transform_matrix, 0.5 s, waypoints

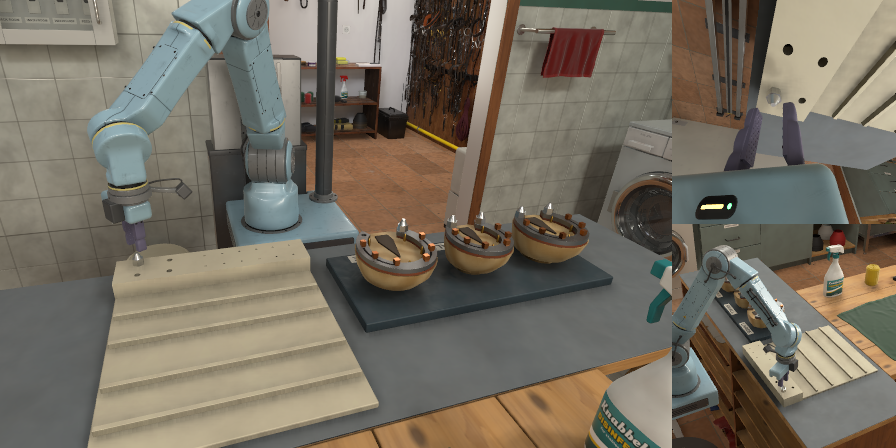R 374 -301 89, -1 0 -100, 86 51 -1, 26. Base. Camera 1159 -196 486, -85 30 -44, 31 95 3
matrix: -0.506 0.863 -0.009 0.374 0.863 0.506 0.002 -0.301 0.006 -0.007 -1.000 0.089; gripper: 0.026
base: 0.000 0.000 0.000

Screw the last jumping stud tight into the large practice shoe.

matrix: -0.503 0.864 -0.007 0.373 0.864 0.503 -0.006 -0.303 -0.002 -0.009 -1.000 0.064
